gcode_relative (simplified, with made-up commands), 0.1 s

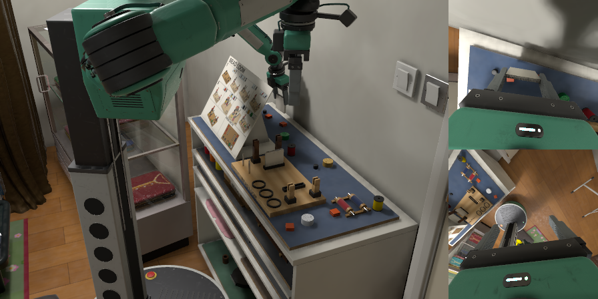R 467 -304 559, 0 0 -100, 0 -100 0, 110. L 420 699 107, 16 12 -98, 57 -82 -1, 69. Base. Camera 460 -1191 911, -13 86 -49, 99 14 -2

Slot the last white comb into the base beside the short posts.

T2 G91 G1 X7.9 Y-17.9 Z14.5 A-0.1 B0.4 C-3.5 S60.4
